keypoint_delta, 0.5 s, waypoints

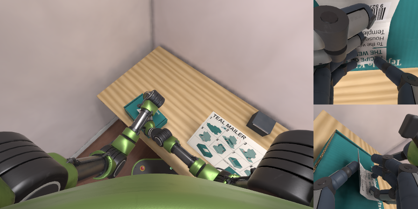R -89 842 351, -39 18 90, 51 -77 37, 21, tips 0 -20 145, 12 18 146, -12 18 146. L -39 869 403, 2 100 0, -52 1 86, 29, tips 0 23 146, 12 -23 146, -12 -23 147. Base. Head 0 64. Camera 1747, 0 90 44, 100 0 0

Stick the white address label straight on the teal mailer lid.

R492500496498503498502497502t500499500i500500500m500500500 L500506501496500503503499491t500505502i500500500m500499499 B500500500
